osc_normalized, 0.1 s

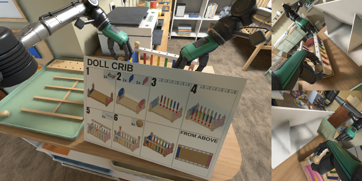R 558 -87 156, -1 0 -100, -21 98 0, 33, tips 15 22 124, 24 70 125, 6 71 125, -10 40 66, -21 39 59. L 644 190 156, 2 -1 -100, 9 100 -1, 33, tips 15 -22 124, 24 -71 126, 6 -70 125, -10 -40 66, -22 -39 59. Base. Head 11 34. Camera 172 17 453, 68 16 -71, 19 -98 -4

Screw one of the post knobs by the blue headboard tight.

[0.000, 0.000, 0.000, 0.000, 0.000, 0.000, 0.31, 0.000, 0.000, 0.000, 0.000, 0.000, 0.000, 0.000, 0.000, 0.000, 0.000, 0.000, 0.000, 0.000, 0.000, 0.000, 0.000, 0.000, 0.000, 0.000, 0.000, 0.000, 0.31, 0.000, 0.000, 0.000, 0.000, 0.000, 0.000, 0.000, 0.000, 0.000, 0.000, 0.000, 0.000, 0.000, 0.000, 0.000, 0.000, 0.000, 0.000, 0.000, 0.000]
